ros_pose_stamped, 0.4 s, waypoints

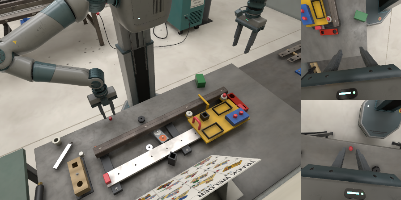R 283 -372 46, 0 0 -100, 4 100 0, 40. L 423 361 258, 0 0 -100, -100 3 0, 69. Base. Camera 926 -448 835, -58 30 -76, 51 86 -5
right_pose: {position: {x: 0.2832, y: -0.3723, z: 0.0460}, orientation: {x: -0.020, y: -1.000, z: 0.000, w: 0.001}}
right_gripper: {position: 0.0400}
left_pose: {position: {x: 0.4232, y: 0.3607, z: 0.2583}, orientation: {x: -0.695, y: 0.719, z: 0.001, w: 0.002}}
left_gripper: {position: 0.0686}
base: {forward: 0.0000, left: 0.0000, turn_left: 0.000}

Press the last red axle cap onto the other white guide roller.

right_pose: {position: {x: 0.2836, y: -0.3707, z: 0.0454}, orientation: {x: -0.021, y: -1.000, z: 0.000, w: 0.002}}
left_pose: {position: {x: 0.4236, y: 0.3606, z: 0.2583}, orientation: {x: -0.695, y: 0.719, z: 0.001, w: 0.002}}
base: {forward: -0.0001, left: -0.0001, turn_left: 0.000}
